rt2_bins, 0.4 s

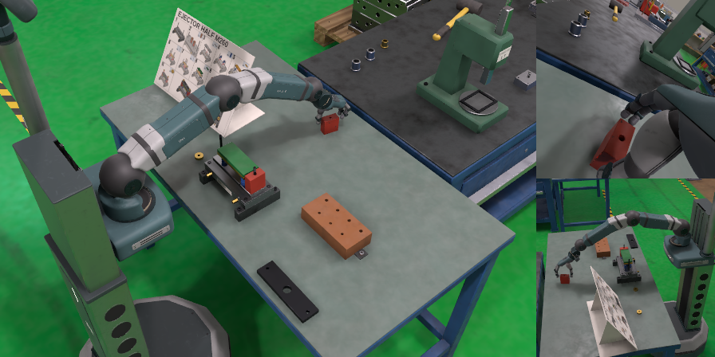R 834 48 60, 5 19 -98, 97 -23 0, 72, tips 15 3 124, 24 90 126, 6 90 126. Base. Camera -290 -1076 1411, 42 55 -72, 79 -61 -1

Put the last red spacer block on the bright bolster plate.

0 128 128 124 128 128 128 87 128 134 128 129 124 128 128 124 128 128 128 128
